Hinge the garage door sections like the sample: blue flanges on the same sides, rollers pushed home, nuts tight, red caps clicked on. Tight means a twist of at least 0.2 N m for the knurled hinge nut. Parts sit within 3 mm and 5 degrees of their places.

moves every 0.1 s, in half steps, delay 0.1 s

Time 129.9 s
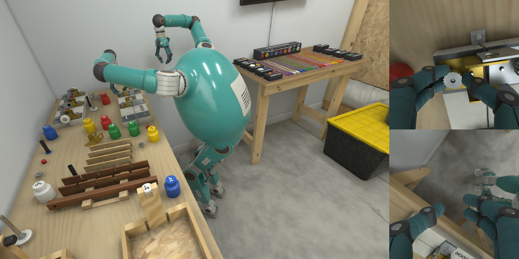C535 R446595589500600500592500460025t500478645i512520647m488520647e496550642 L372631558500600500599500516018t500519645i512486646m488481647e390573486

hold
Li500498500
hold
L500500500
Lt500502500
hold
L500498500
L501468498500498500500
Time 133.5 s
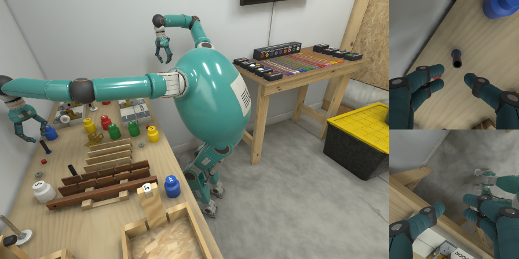C535 R446595589500600500592500460025t500478645i512520647m488520647e496550642 L323619427500600500554500584027t500523645i512478647m488478647e397569423

L495500511499498502500t500497499i500503499m500503499
L490500524t500499500i500501500m500502500
L491512522
L496526509
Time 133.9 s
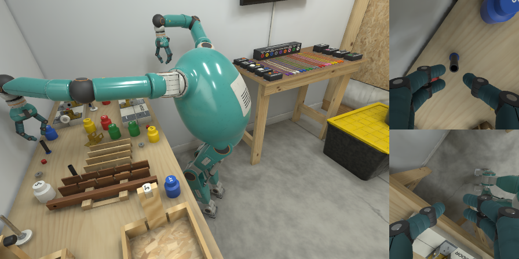C535 R446595589500600500592500460025t500478645i512520647m488520647e496550642 L322620431500600500553500585024t500521645i512480647m488480647e396570424

L500534500
L501532498
L500528500
L500526500
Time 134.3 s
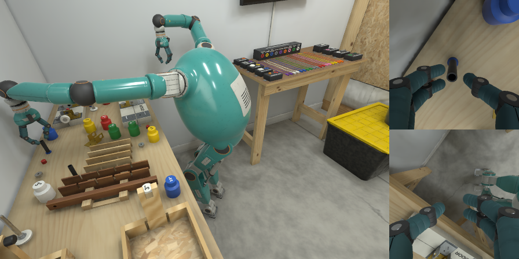C535 R446595588500600500592500460025t500478645i512520647m488520647e496550642 L322626430500600500553500585024t500521645i512480647m488480647e396572423

L500518500
hold
hold
hold
Lt500496500i500505500m500505500
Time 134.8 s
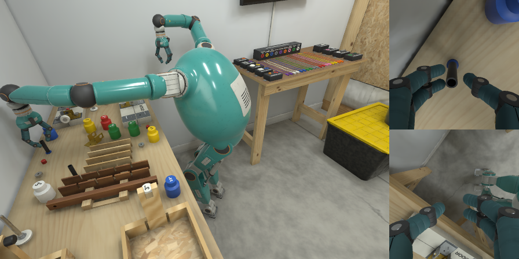C535 R446595589500600500592500460025t500478645i512520647m488520647e496550642 L322629430500600500553500585023t500521645i512480647m488481647e397573422

hold
Lt500496500i500505500m500505500
Lt500496500i500505500m500505500
Lt500496500i500505500m500505500
Lt500496500i500505500m500505500
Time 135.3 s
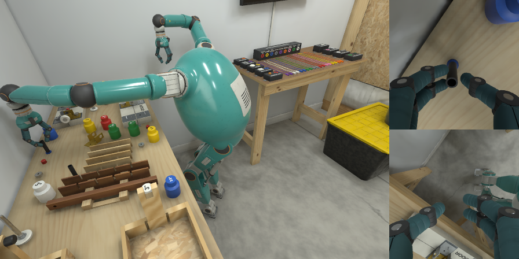C535 R446595589500600500592500460025t500478645i512520647m488520647e496550642 L322629430500600500553500585013t500516645i512486647m488486647e397573422

Lt500496500i500505500m500506500
Lt500498500i500505500m500506500
Li500501499m500502499
Lt500495498i500504498m500504498
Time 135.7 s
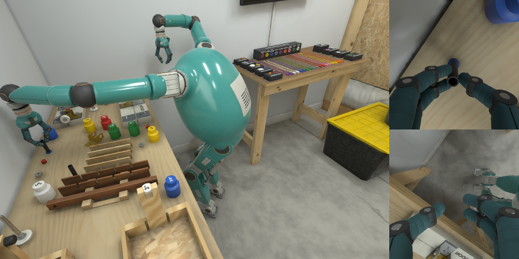C535 R446595589500600500592500460025t500478645i512520647m488520647e496550642 L322629430500600500553500585008t500515646i512490647m488490648e397573422

Lt500490496i500506497m500506497
Lt500488495i500508497m500508496
R490502492497500501500 L501486503500496500500
R465506470490500504500 L502452505503490499500i500509497m500509496
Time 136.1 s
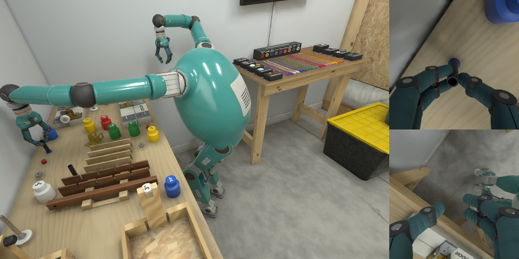C535 R445595588499600499592500460025t500478645i512520647m488520647e496550642 L322628431500600500552500585005t500513645i512490646m488491647e397573422

R437510448482500508500 L511426520508478497500
R419514434474500511500 L528426553515460491500m500508497
R411516427471500512500 L543438578519446486500e515470489
R407516425471500512500 L552452595519440484500
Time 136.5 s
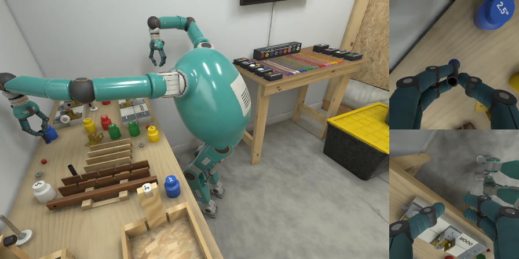C535 R431598576494599485592500460025t500478645i512520647m488520647e483552639 L326614438503600508533492594005t500513645i512490647m488491646e398567422

R407516425473500513500 L557464599518440482500
R407516425472500515500e439522475 L558472602518440477500
R408516423471500514500e442526474 L557472603518440477500
R407516425471500514500e439534470 L557472603517442475500
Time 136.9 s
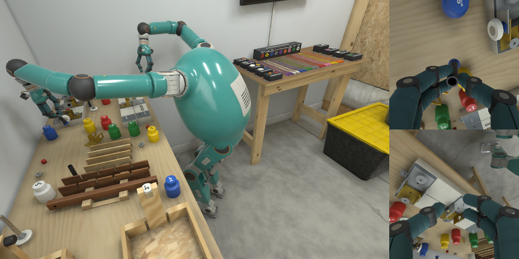C535 R411601560485593465592500461025t500478645i512520647m488520647e469557633 L339607460510597523487478597005t500513645i512490647m488491647e401564418

R407518425471500514500e438538466 L557472603516442472500
R406518424471500514500 L557472603516442467500
R409520426473500513500 L558472602514444467500
R414520426473500513500 L557472603513446464500e500490506
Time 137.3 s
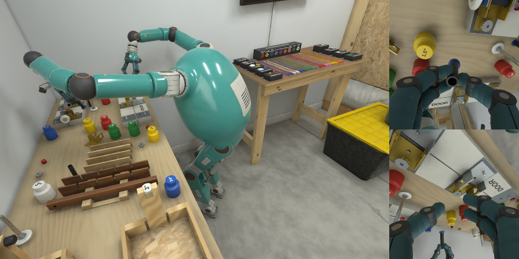C535 R391605543478582447592499461025t500478645i512520647m488520647e455566625 L352600483517591539444477579005t500513645i512490647m488491647e402563418

R427524431476500512500 L557474603513448462500e499488508
R447534444484500508500 L557480603512450461500
R467534458491502505500 L553498597509450458500
R487520479497502503500 L542538578509452458500
